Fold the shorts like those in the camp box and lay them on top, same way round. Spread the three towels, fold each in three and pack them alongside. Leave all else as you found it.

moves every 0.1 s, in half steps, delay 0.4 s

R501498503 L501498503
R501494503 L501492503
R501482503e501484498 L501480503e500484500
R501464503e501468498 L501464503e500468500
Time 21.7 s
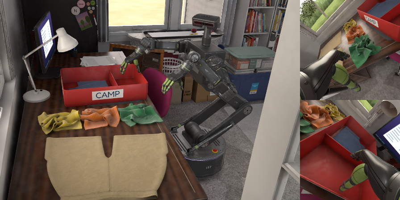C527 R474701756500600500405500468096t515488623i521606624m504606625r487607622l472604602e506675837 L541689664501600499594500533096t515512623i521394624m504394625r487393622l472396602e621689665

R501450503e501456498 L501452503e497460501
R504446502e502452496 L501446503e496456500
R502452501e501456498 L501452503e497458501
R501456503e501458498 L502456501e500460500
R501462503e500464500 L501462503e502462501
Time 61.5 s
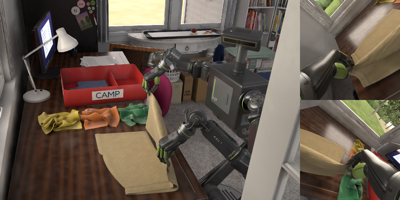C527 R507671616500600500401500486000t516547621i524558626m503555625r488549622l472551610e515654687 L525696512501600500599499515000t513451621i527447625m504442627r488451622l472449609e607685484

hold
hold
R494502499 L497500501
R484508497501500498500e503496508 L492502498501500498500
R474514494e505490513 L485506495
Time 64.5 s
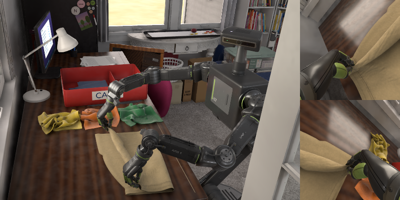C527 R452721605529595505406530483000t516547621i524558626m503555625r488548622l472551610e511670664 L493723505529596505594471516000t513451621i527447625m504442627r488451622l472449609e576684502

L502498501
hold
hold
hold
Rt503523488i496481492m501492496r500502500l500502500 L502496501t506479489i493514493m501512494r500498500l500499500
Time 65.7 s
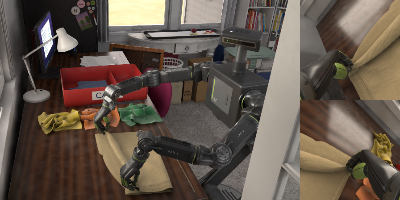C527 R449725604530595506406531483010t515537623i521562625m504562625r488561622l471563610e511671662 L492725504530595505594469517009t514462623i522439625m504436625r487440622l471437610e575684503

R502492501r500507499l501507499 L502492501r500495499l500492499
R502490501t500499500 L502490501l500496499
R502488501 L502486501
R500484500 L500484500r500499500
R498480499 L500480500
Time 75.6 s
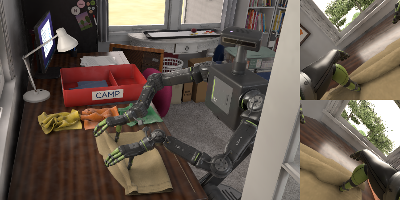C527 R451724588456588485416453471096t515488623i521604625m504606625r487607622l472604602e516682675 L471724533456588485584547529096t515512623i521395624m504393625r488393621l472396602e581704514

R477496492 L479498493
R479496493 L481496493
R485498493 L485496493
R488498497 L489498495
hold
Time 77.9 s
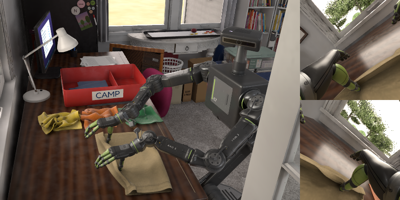C527 R441724584456588485416453471096t516489623i521604625m504606625r487607622l472604602e514682668 L462724530456588485584547529096t515512623i521395624m504393625r488393621l472396602e575701517

Rt501501500
hold
hold
hold
hold
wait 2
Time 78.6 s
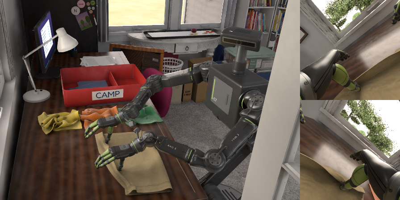C527 R441724584456588485416453471096t516492623i521604625m504606625r487607622l472604602e514682668 L462724530456588485584547529096t515512623i521395624m504393625r488393621l472396602e575701517

hold
hold
hold
hold
hold
hold
hold
hold
hold
Rt499500500
hold
hold
hold
hold
Rt501500500
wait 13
R494498499 L496498498
R486498496 L491498496
R478498494 L485498495
R472498494 L482498492
R470496493t499498500e494490475 L482498492
R473494492t499497500e495490473 L481496493
R475496493t499497500e497494474 L481496493
R477498494t500498500 L481498493
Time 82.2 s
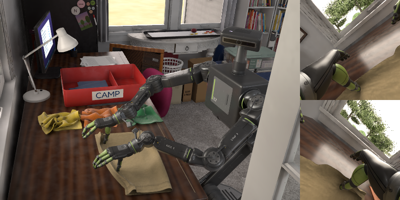C527 R437725584456588485416453471096t516492623i521604625m504606625r487607622l472604602e514682666 L459724529456588485584547529096t515512623i521395624m504393625r488393621l472396602e574700518

R477498494 L481498493
R476492491 L479494493
R477484492 L480486491
R481470493 L481474493
R491456500502500496500 L492460494502500496500
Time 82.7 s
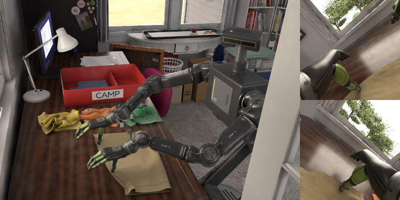C527 R430725582456589485416454471096t515488623i521604625m504606625r487607622l472604602e513680660 L453724527456588485584547529096t515512623i521395624m504393625r488393621l472396602e570697520

R503446508504500491500 L504448495504500491500
R518438524506500487500 L520438494504500486500
R530434536504500486500e492452545 L534434494504500486500e499468469
R534442540503500488500 L537442495503500488500
R531458532504500491500 L534456498502500490500
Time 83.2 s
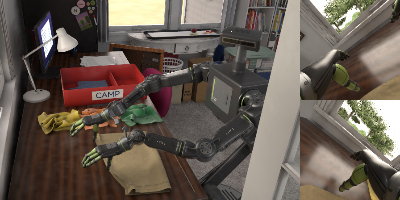C527 R425716581459590486415457471096t515488623i521604625m504606625r487607622l472604602e511674656 L449717525459590486585543529096t515512623i521395624m504393625r488393621l472396602e565690522

R520478518 L521476499
L507490499
hold
hold
hold
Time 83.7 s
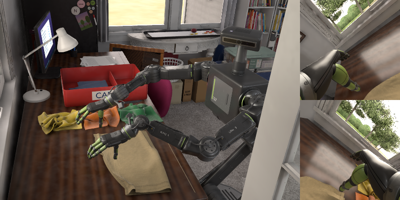C527 R432704589467594489411465470096t515488623i521604625m504606625r487607622l472604602e510665667 L457704524467594488589535530096t515512623i521395624m504393625r488393621l472396602e566685515

hold
hold
hold
hold
hold
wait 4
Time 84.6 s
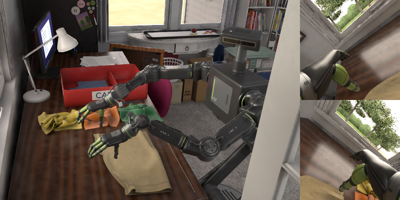C527 R432704589467594489411465469096t515488623i521604625m504606625r487607622l472604602e510665667 L457704524468594488589534530096t515512623i521395624m504393625r488393621l472396602e566685515

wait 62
B500496504
B498486513
B497474525
L501496507500500500500 B496463536
R499498511498500499500 B496454544
B496447550
B496442556
B496439559
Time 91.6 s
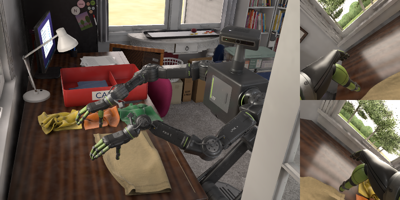C527 R431704586468594488413465465096t515488623i521604625m504606625r487607622l472604602e507665669 L460704522468594487587534535096t515512623i521395624m504393625r488393621l472396602e568685519

B496439559
L501498503 B496442556
B496446552
B496452546
B496461538
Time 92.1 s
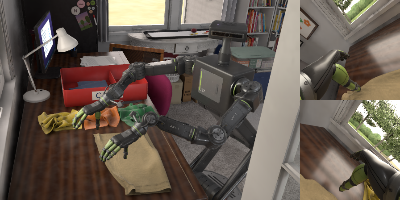C527 R429704577472594480423466446096t515488623i521604625m504606625r487607622l472604602e483665674 L471704521472594480577534554096t515512623i521395624m504393625r488393621l472396602e578685543

B497471529
B498482518
R506496496
hold
hold
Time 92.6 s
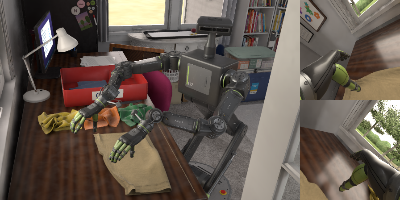C527 R428704571475594476432466435096t515488623i521604625m504606625r487607622l472604602e469665674 L478704522475594476568534565096t515512623i521395624m504393625r488393621l472396602e581685558

hold
hold
hold
hold
hold
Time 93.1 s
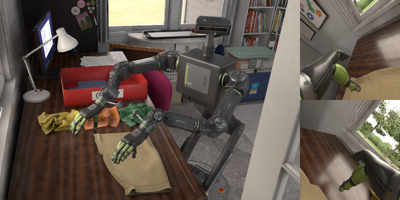C527 R429704569475594476433466434096t515488623i521604625m504606625r487607622l472604602e466665674 L480704521476594476567534566096t515512623i521395624m504393625r488393621l472396602e582685561

hold
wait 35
R507496499500496500500t500509502i500488501m500488500r500488500l500491505 L507498508500496500500t500489502i500509501m500512500r500512500l500509504
R511496496503490499500 L514498517503492499500
R516498494505484498500t500508501m500488500r500489500l500491504 L519498526505488498500m500511500r500512500l500507504
R519500493506480496500t500505500m500495500l500497501 L522498532506484496500t500494500i500505500l500503502
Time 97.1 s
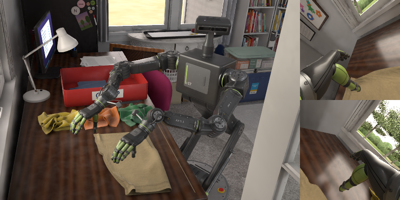C527 R429704570476594476433466434096t515488623i521604625m504606625r487607622l472604602e466665674 L480704522476594476567534566096t515512623i521395624m504393625r488393621l472396602e582685561

R525502489508474497500r500497500l500499501 L529500542507480494500t500498500i500502500m501500500
R527502488509470495500t500504500 L533504548510478493500t500491501i500506501m500502500
R530502488509468495500i500499500m500499500 L534506551510476493500t500499500i500501500m500500499
R530504488509466495500t500513501i500493500m500496500 L534506551510474493500t500488501i500507501m500504500
R532506488509466495500t500504500i500499500m500498500 L534508551510474493500t501479499i500511500m500506500
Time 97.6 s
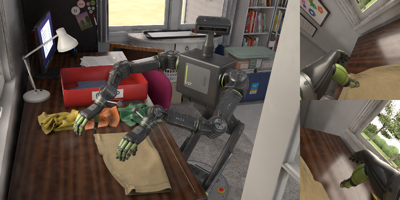C527 R432705568481595477442470424079t515498625i521592626m504593625r487594622l472594607e466664674 L484704528480595477560530574079t515500625i521405625m504406626r488407622l472405607e582688562

R531506490509468495500t500513500i500494500m500496500 L533508548510474493500t500498500i500502500m500502500
R531508490511468496500t499494499i500504500m500502500 L533508548508476493500t500510499i500495499m500499500e487506514
R531510490511466496500 L533510548510476493500m500497500
R533512491508466497500 L531512547509476495500
R534516494507466499500 L531516547510478498500
